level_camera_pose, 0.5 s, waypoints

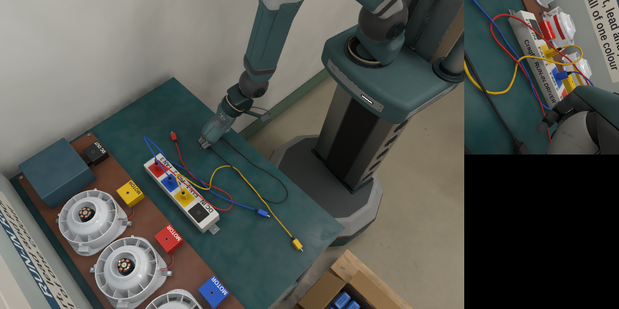R -72 872 591, -27 93 25, -67 0 -74, 23, tips 15 20 125, 15 73 125, 6 43 74. Camera 914, -1 85 53, 100 1 0
R482718398473593525433500426023t500500500i500500500m500500500

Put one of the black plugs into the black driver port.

R480724400473593525432500427011t500509500i500491500
